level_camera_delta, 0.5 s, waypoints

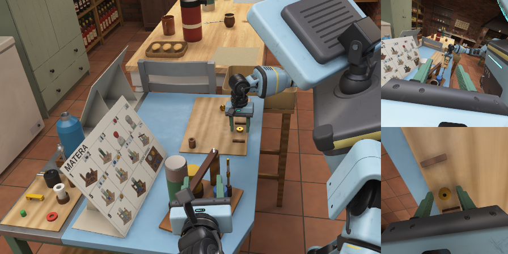R 142 883 1244, 1 100 -1, -97 2 24, 55. L -14 525 553, 5 7 100, 100 -5 -5, 57. Base. Camera 909, -4 57 82, 100 8 0

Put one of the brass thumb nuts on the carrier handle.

R501503500501500500461 L500500500500500500501 B500500500
